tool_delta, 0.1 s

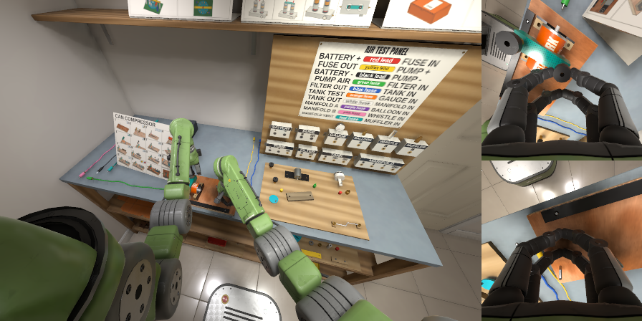R -54 719 393, -1 100 0, -87 0 49, 0, tips 19 -4 145, 18 5 145, -18 5 145, -18 -4 145. L -218 629 498, 0 100 0, -28 0 96, 19, tips 19 18 146, 18 -17 146, -18 -4 141, -18 6 142. Base. Camera 752, 0 74 67, 100 0 0

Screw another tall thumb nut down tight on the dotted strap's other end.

R501498512501500500500t500526484i500464474m500466476r500534475 L500500501500500507485t499475488i503537479m500522486r500478487 B500500500
